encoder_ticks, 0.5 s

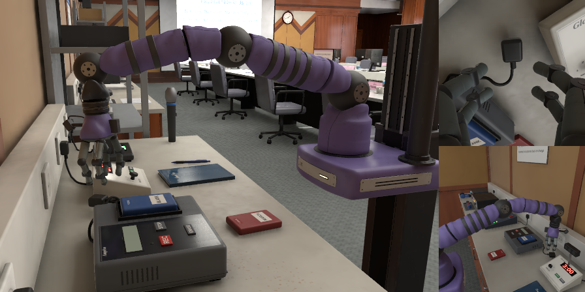R joints -6 66 -21 41 22 79 113, 726 0 101, -5 4 -100, -52 -86 -1, 56, tips 18 -38 147, 18 35 146, -18 35 147, -18 -35 146. Torso joints 534. Camera 737 956 399, -29 -93 -24, -95 30 0
1979,2799,1810,2515,2293,2942,3330,56,18,-38,147,18,35,146,-18,35,147,-18,-35,146,534

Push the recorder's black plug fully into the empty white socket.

1986,2817,1806,2495,2297,2941,3359,58,18,-37,146,18,37,147,-18,37,147,-18,-37,147,534
